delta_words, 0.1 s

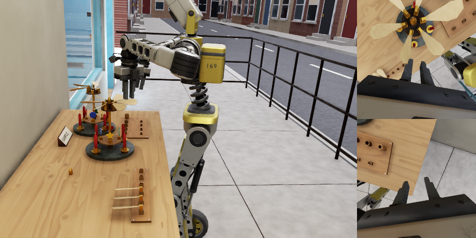R -212 458 1886, -17 98 -12, -59 0 81, 40. L -181 342 1247, -3 100 3, 70 -1 71, 20. Base. Camera 610, 2 33 95, 100 -5 0

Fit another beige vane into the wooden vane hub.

R right 0 L right 24 near 61 ccw 7 B500500500
